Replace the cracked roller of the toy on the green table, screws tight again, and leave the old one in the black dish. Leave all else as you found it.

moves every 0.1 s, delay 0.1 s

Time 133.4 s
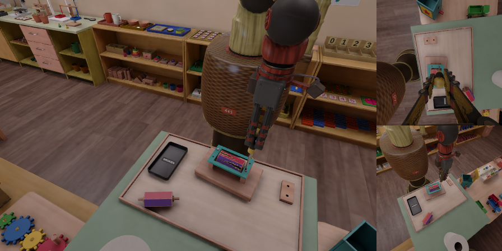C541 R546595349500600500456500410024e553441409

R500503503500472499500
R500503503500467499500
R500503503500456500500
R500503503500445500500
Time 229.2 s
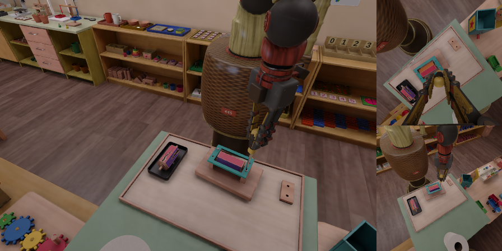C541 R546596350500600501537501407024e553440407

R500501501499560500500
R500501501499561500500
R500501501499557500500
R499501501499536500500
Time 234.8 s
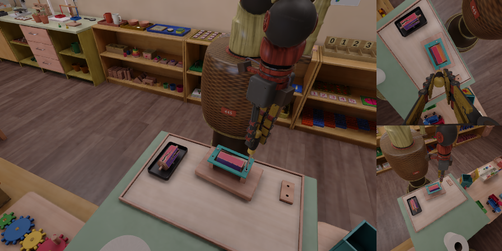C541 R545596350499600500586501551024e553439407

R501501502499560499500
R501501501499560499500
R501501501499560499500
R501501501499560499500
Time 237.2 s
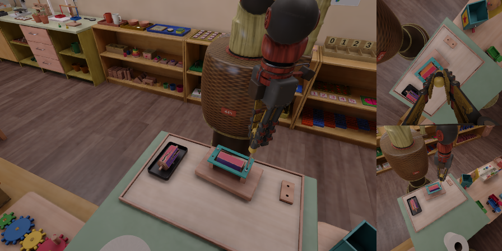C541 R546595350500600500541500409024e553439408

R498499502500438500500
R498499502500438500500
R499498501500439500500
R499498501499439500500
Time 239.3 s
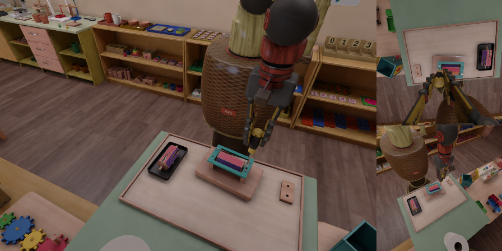C541 R545595349500600500411500546024e553439407

R500503500500503500500
R500504501500507500500
R500502502499513500500
R499502503499518500500
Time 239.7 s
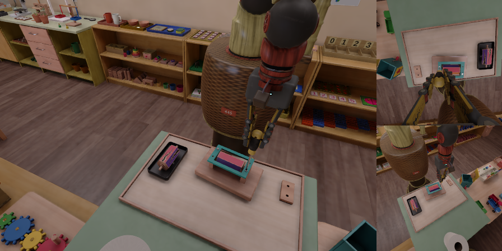C541 R545596348500600500414500551024e553440406

R499502503500521500500
R499502502500523499500
R500502503500527500500
R500502503500533500500
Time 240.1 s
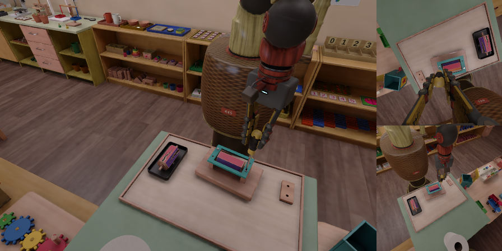C541 R545596349500600500432500573024e553440406

R500502503500543500500
R499502503500553499500
R499502503500559499500
R500502503500561499500
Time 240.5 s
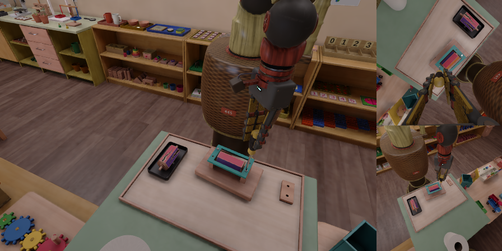C541 R545596349499600500485500599024e553440407

R501502503500560499500
R501502503499560499500
R501502503499560499500
R501502502499560499500
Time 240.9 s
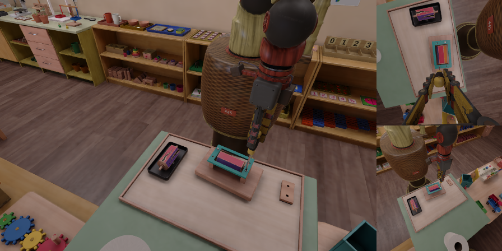C541 R545596349499600500565501576024e553440407

R501502502499560499500
R501502502499560499500
R501502502499560499500
R501502501499560499500
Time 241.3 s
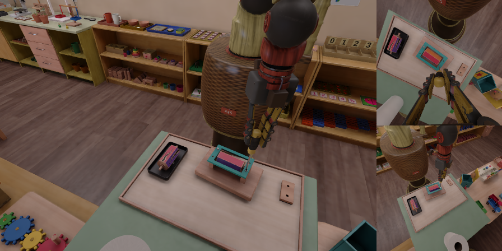C541 R545596350499600501600501500024e553440407

R501502501498561499500
R501502501498561500500
R501502501499560500500
R500502500499560500500
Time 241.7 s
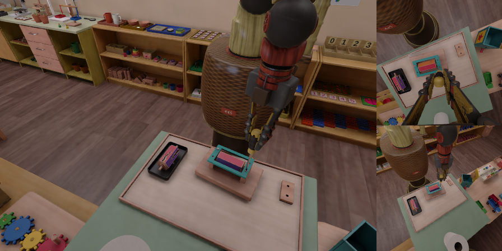C541 R546596350500600501564501423024e553440407

R500502500499560500500
R500502501499558500500
R499498502500486500500
hold
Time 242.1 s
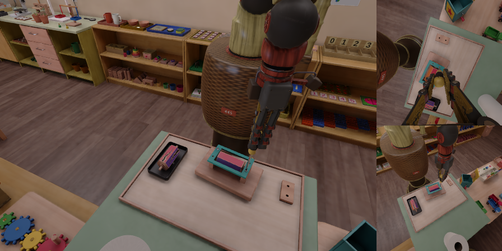C541 R546596349500600501486501401024e553440406

hold
hold
hold
R500500503500501500500
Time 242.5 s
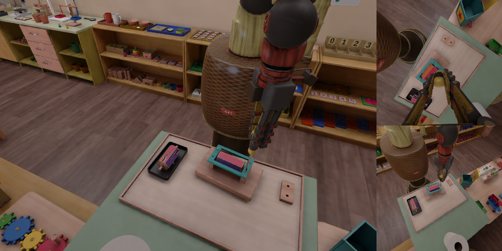C541 R546596349500600501518501402024e553440406

R501501504500503500500
R501502504500508501500
R501503504501512500500
R500503503501514500500
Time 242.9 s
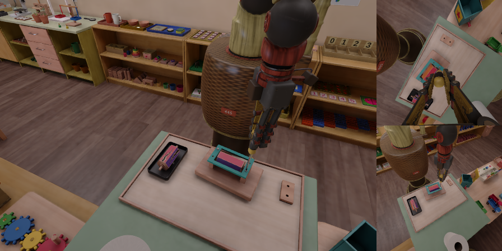C541 R546596350500600500513500401024e553439407

R500503503501515499500
R500503503501515500500
R500503503501515500500
R500503504501510500500
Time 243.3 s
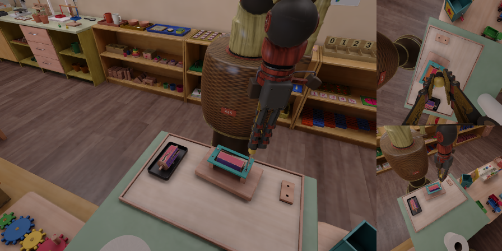C541 R546596350500600500493500400024e553439407

hold
hold
hold
R499504503502507499500
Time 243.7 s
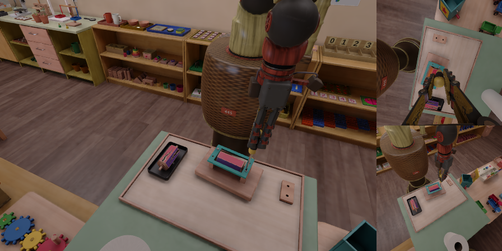C541 R546596350499600499486499401024e553439407

R499505503502511499500
R500505503501513500500
R500505504501513500500
R500505504501509500500
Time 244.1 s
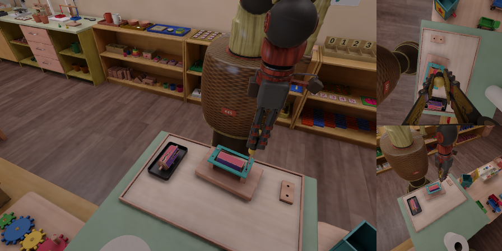C541 R546596349500600500475500403024e553440407

hold
hold
R500505503501508500500
R500505503501514500500
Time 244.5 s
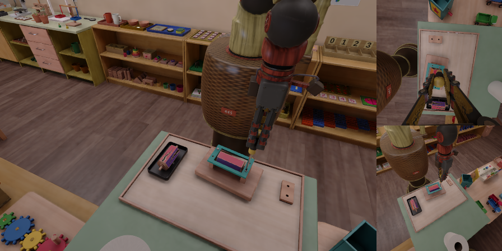C541 R546596349500600500469500405024e553440407

R500505503501516500500
R500505503501515500500
R500505504501511500500
hold
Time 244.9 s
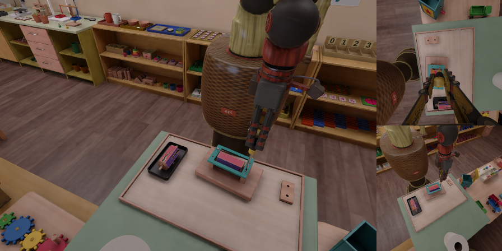C541 R546596349500600500453500412024e553440406

hold
R499503503501498499500
R499500501501495499500
R499500501501495500500
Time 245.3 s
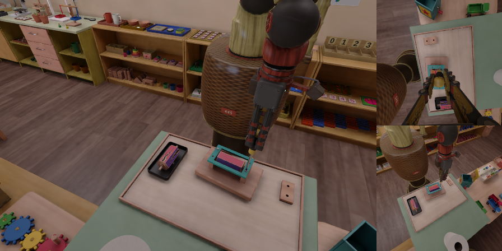C541 R546596349500600500451500413024e553440406

hold
hold
hold
R499495502
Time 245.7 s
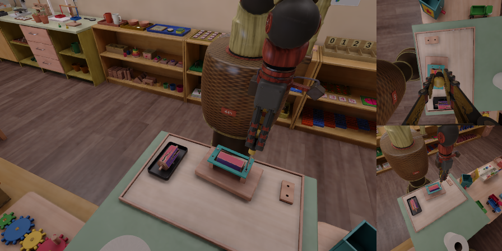C541 R546596349500600501455501411024e553440406

R499492502500499500500
R499491503500494500500
R498494504500487500500
R496495506500474499500
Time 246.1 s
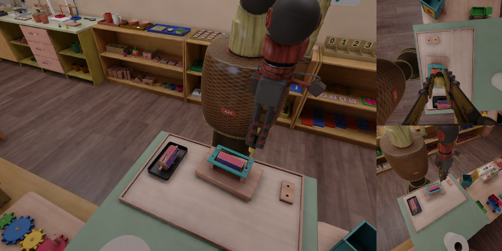C541 R546594349500600501458501409024e553439408

R494494508500461499500
R492493510500450500500
R492492511500443500500
R491494512500441500500
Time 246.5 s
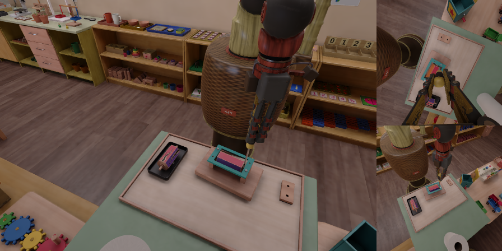C541 R544592352500600501509501400024e553437411

R490495512500440499500
R490497513501440500500
R490498513501440500500
R490499512500440500500
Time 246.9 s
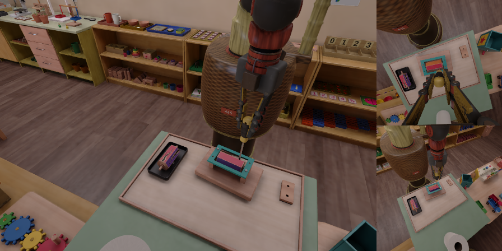C541 R540591357500600501581500442024e551435415

R490499511500440499500
R490499512500440499500
R490498512500440500500
R490498512500440500500
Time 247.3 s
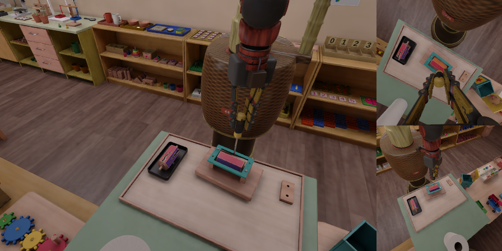C541 R536591361501600501597499525024e550435417

R490498511500440500500
R490499511500440500500
R491499511500440500500
R491499511500440499500
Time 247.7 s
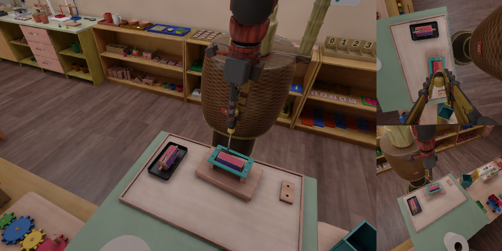C541 R532591365500600501544499590024e549434420

R491500511500441499500
R492501511500443500500
R493502510500447500500
R495501508500460500500
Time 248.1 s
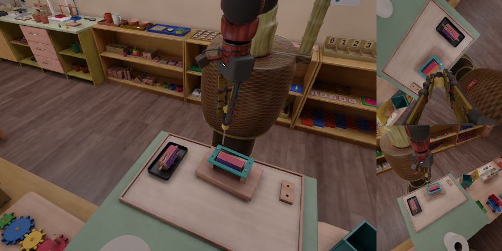C541 R528591369500600501461499592024e547434421

R496500505500474500500
R498499503500487500500
hold
hold
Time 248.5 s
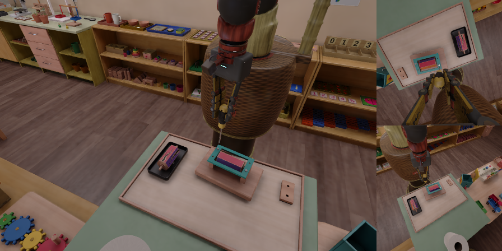C541 R527592371500600501426499568024e547434422

hold
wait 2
R498502499
R497504497
R498505497
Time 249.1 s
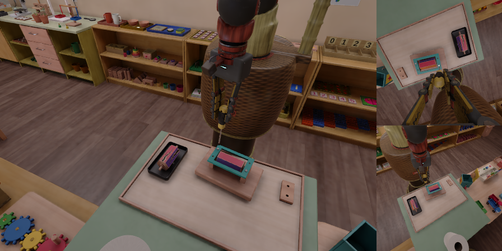C541 R526593371500600501426499568024e547434421

R499503499
R499502501
R499501501499500500500
R500501501
